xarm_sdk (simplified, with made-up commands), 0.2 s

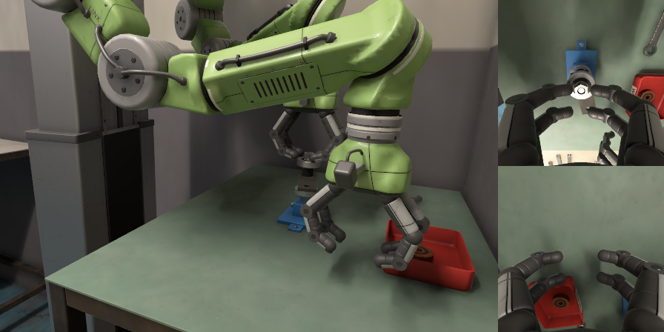R 420 -229 49, 0 0 -100, -94 35 0, 46, tips 18 -31 130, 18 31 131, -18 31 131, -18 -31 130. L 334 -27 119, 0 0 -100, 98 -19 0, 22, tips 19 20 130, 18 -19 131, -18 -19 130, -18 18 130. Base. Camera 373 -645 260, -22 94 -25, 97 24 3
right.set_servo_cartesian([419.6, -229.2, 48.8, 179.9, 0.3, -110.2])
right.set_gripper_position(310)
right.move_thumb(18.2, -31.4, 130.3)
right.move_index(18.4, 30.6, 130.6)
right.move_middle(-18.4, 30.7, 131.0)
right.move_ring(-18.4, -30.9, 130.4)
left.set_servo_cartesian([333.8, -27.0, 119.3, -179.9, -0.2, 79.2])
left.set_gripper_position(151)
left.move_thumb(18.6, 19.6, 130.3)
left.move_index(18.4, -18.7, 130.9)
left.move_middle(-18.4, -18.6, 130.1)
left.move_ring(-18.4, 18.2, 130.3)
base.move(0.0, 0.0, 0.0)

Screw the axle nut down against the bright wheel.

right.set_servo_cartesian([419.5, -229.2, 48.9, 179.9, 0.3, -110.2])
right.set_gripper_position(307)
right.move_thumb(18.2, -31.5, 130.3)
right.move_index(18.4, 31.2, 130.5)
right.move_middle(-18.4, 31.3, 130.8)
right.move_ring(-18.4, -30.4, 130.3)
left.set_servo_cartesian([342.1, -26.8, 120.2, -180.0, 0.3, 107.8])
left.move_thumb(18.6, 19.5, 130.3)
left.move_index(18.4, -18.8, 130.8)
left.move_middle(-18.4, -18.2, 130.0)
left.move_ring(-18.4, 18.6, 130.6)
base.move(0.1, 0.0, 0.0)
